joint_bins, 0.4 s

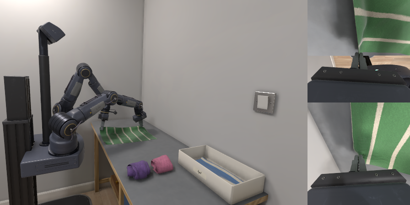R joints -33 79 -15 36 6 50 110, 673 167 804, 32 31 -90, -94 -5 -35, 2. L joints 126 -44 113 120 32 56 -31, 333 178 804, -22 -13 -97, 0 -99 14, 2. Torso joints 410. Base. Camera 65 -1225 1231, 46 88 -14, 89 -46 4

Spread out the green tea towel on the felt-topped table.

127 151 129 94 129 140 134 0 139 101 109 127 153 133 88 0 128 128 128 128
